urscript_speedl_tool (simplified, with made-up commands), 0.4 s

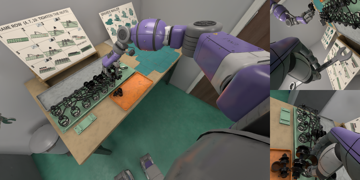R -130 414 408, 1 100 1, -94 1 -33, 21, tips 15 27 124, 24 64 125, 6 60 125, -10 41 57. L -509 319 122, -50 0 87, -87 -1 -50, 7, tips 14 -37 125, 22 -59 126, 4 -60 126, -10 -41 66. Base. Head -30 55. Camera 560, 0 82 58, 100 0 0

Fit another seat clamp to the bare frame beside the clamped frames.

right: speedl(in_tool([0.028, 0.185, -0.021, 0.00, 0.01, 1.15]), a=5)
right: rq_move(240)
right: set_thumb([0.000, 0.000, 0.000])
right: set_index([0.000, 0.000, 0.000])
right: set_middle([0.000, 0.000, 0.000])
right: set_ring([0.000, 0.002, -0.003])
left: speedl(in_tool([0.000, 0.000, 0.000, 0.00, 0.00, 0.00]), a=5)
left: rq_move(255)
left: set_thumb([0.000, 0.000, 0.000])
left: set_index([0.000, 0.000, 0.000])
left: set_middle([0.000, 0.000, 0.000])
left: set_ring([0.000, 0.000, 0.000])
set_base([0.000, 0.000, 0.000])
set_head([0.00, 0.00])
